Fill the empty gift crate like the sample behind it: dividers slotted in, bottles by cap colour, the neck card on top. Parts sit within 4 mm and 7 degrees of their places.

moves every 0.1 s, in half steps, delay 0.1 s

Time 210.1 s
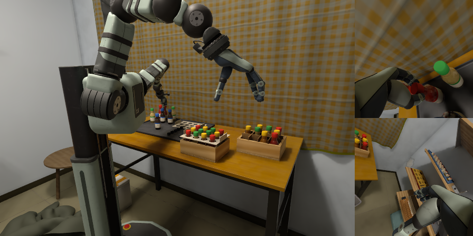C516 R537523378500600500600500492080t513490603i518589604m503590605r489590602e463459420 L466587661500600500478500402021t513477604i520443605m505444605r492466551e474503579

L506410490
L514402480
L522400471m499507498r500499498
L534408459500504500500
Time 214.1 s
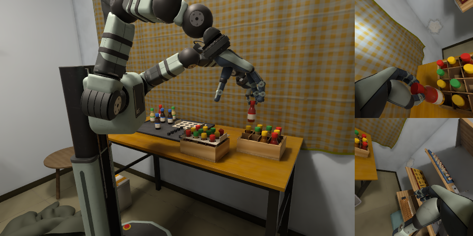C516 R537523377500600500600500492080t513490603i518589604m503590605r489590602e462459420 L596558522500600499401500483021t513477604i519443605m505444605r492464546e511497491

hold
hold
hold
hold
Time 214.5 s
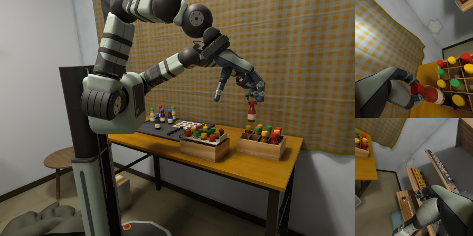C516 R537523377500600500600500492080t513490603i518589604m503590605r489590602e462459420 L596557523500600499401500483021t512477604i519444605m506444605r492464546e511497491

hold
hold
L497498502
L495498503
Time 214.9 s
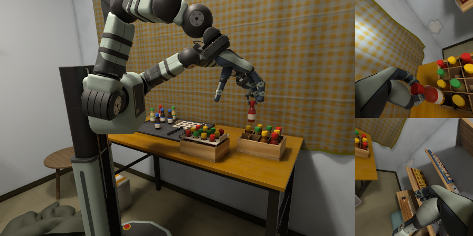C516 R537523377500600500600500492080t513490603i518589604m503590605r489590602e462459420 L596557523500600499401500483021t512477604i519444605m506444605r492464546e511497491

hold
hold
hold
L498516497
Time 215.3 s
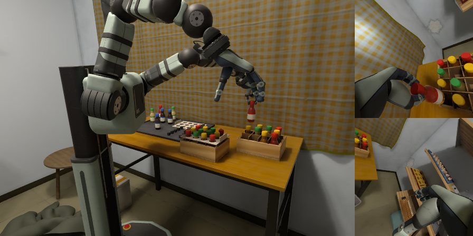C516 R537523377500600500600500492080t513490603i518589604m503590605r489590602e462459420 L595557523500600499401500483021t512477604i519444605m506444605r492464546e511497491

L498536497
L498546497t501488497
L496546498
L497540499500502500500
